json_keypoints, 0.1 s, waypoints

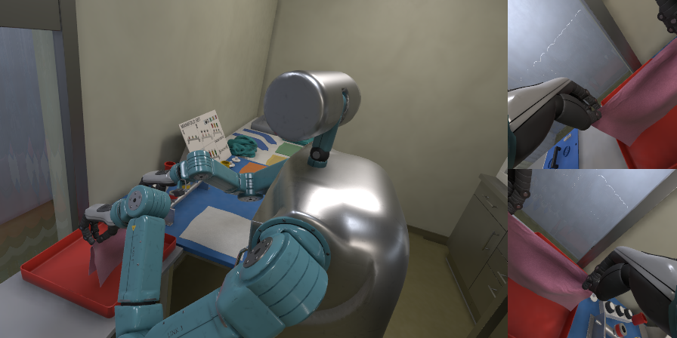R 497 -116 203, 24 0 -97, 97 -1 24, 0, tips 11 48 119, 20 39 121, 5 62 124. L 499 85 204, 24 0 -97, -97 1 -24, 0, tips 19 -45 121, 24 -60 125, 4 -54 124. Base. Camera 47 558 724, 19 -89 -41, -94 -28 17
{"right": {"points": [468.4, -116.1, 319.9, 487.4, -116.2, 201.0, 506.8, -116.4, 205.8], "thumb": [10.7, 48.2, 118.8], "index": [20.0, 38.7, 121.0], "middle": [4.6, 62.0, 123.6]}, "left": {"points": [470.4, 85.5, 320.3, 489.2, 85.6, 201.4, 508.6, 85.4, 206.1], "thumb": [18.9, -45.5, 121.3], "index": [24.0, -59.9, 125.5], "middle": [4.4, -53.9, 124.4]}, "base": [0.0, 0.0, 0.000]}

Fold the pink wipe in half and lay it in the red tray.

{"right": {"points": [507.0, -120.1, 319.4, 526.4, -120.2, 200.6, 545.8, -120.4, 205.4], "thumb": [18.0, 62.9, 111.6], "index": [18.3, 26.4, 113.2], "middle": [4.8, 56.7, 121.4]}, "left": {"points": [508.7, 83.1, 318.8, 527.6, 82.2, 199.8, 547.0, 82.1, 204.6], "thumb": [19.2, -66.8, 110.3], "index": [19.7, -39.9, 117.0], "middle": [4.5, -47.4, 120.2]}, "base": [-0.1, 0.0, 0.000]}
